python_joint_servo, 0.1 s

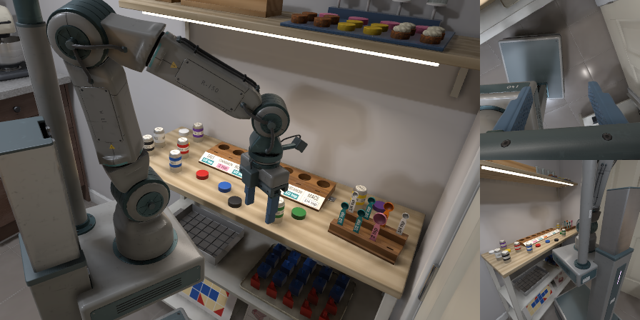R joints -3 -15 -42 130 -11 62 -34, 260 -211 1064, 0 0 -100, 2 -100 0, 66. Torso joints 496. Base. Camera -134 -684 1544, 50 71 -50, 84 -55 6
arm.servo_j([-0.045, -0.262, -0.726, 2.270, -0.199, 1.077, -0.586])
arm.gripper.move(0.066)
torso.move(0.496)
base.move(0.000, 0.000, 0.000)

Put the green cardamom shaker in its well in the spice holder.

arm.servo_j([-0.103, -0.170, -0.671, 2.289, -0.124, 0.985, -0.519])
